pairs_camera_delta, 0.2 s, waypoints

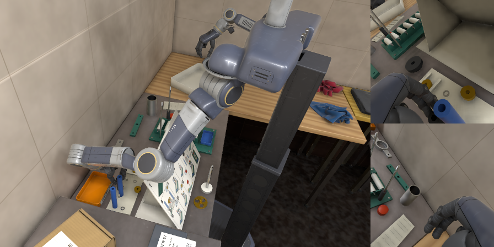R 108 -381 1408, -10 77 63, -97 7 -24, 27, tips 15 26 124, 24 68 126, 6 68 125, -10 40 66, -22 39 60. L -277 229 1050, 4 83 56, -55 49 -68, 18, tips 15 -31 125, 24 -63 126, 7 -64 125, -10 -41 66, -21 -39 60. Base. Camera 1744, 10 -77 -63

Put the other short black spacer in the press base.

R: position x=+0 y=+0 z=+0 rotation rx=+0.0 ry=-0.2 rz=+0.3 grip=+1 thumb thumb_x=-1 thumb_y=-1 thumb_z=+0 index index_x=+0 index_y=-1 index_z=+0 middle middle_x=+0 middle_y=+0 middle_z=+1 ring ring_x=+0 ring_y=+0 ring_z=+0 little little_x=+0 little_y=+0 little_z=+0 | L: position x=+0 y=-3 z=-2 grip=-18 thumb thumb_x=+2 thumb_y=-17 thumb_z=-5 index index_x=-1 index_y=+9 index_z=-3 middle middle_x=-1 middle_y=+9 middle_z=-3 ring ring_x=+0 ring_y=+0 ring_z=-5 little little_x=+1 little_y=+0 little_z=-4 | base forward=+0 left=+0 turn_left=+0.0
